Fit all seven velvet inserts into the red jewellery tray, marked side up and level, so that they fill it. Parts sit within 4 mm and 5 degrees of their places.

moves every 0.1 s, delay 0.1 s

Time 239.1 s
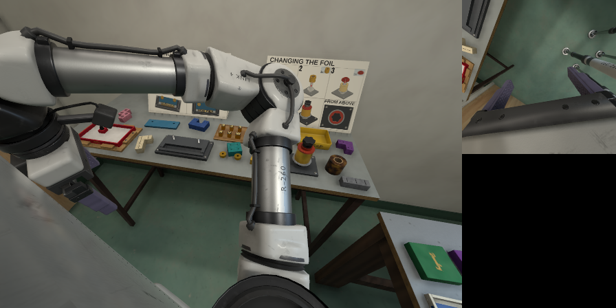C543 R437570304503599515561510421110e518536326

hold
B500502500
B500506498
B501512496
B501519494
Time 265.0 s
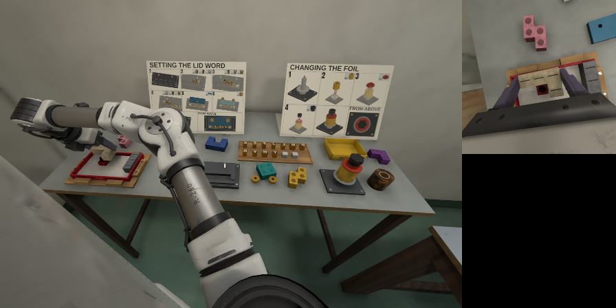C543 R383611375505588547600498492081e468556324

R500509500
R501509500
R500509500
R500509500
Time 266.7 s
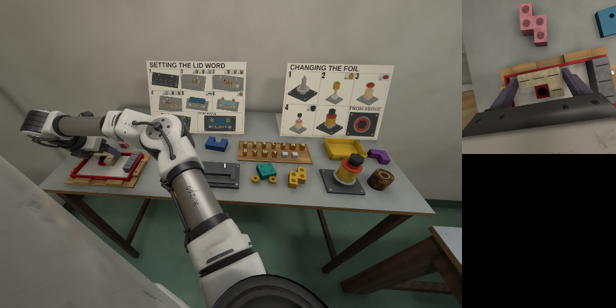C543 R383618375505588547600498492090e468558325

R502475508501502500500
R506473518503505500460
R510481532505508499460
R512493539506510499460
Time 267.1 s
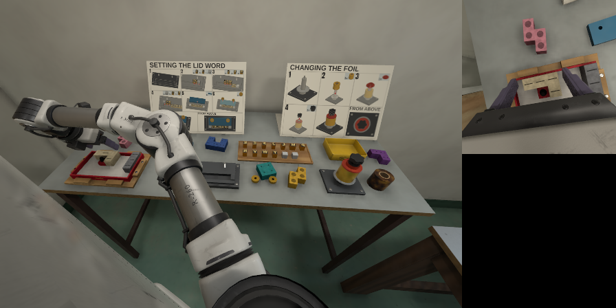C543 R385608380508587549599498487090e466555323

R511505534505508499500
R507510523504505500461
R503508511
R501504503501501500500
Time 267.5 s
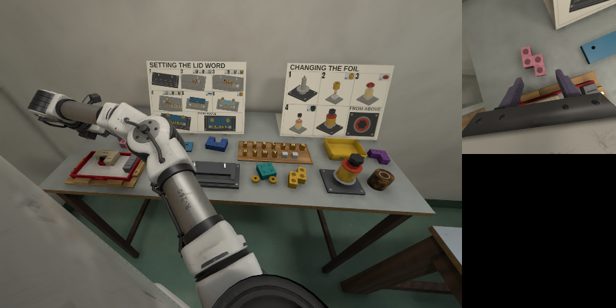C543 R388610392514584553597498478052e462559322

R500501500
hold
R500500500
hold
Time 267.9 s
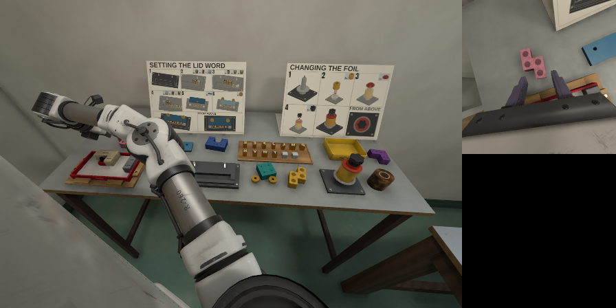C543 R389610392514584553597498477049e462559322

hold
hold
R501507505500500500491
R502514510
R503518511
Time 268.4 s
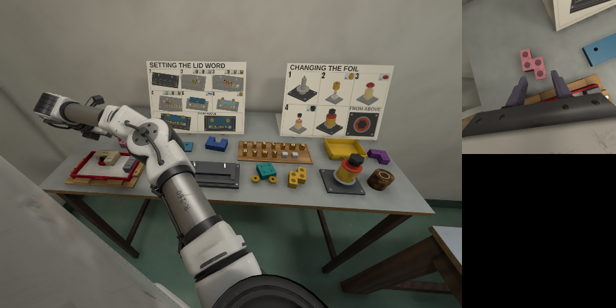C543 R389613394514584553597498477043e462561322

R502517509
R501516505
R500514502
R500509500
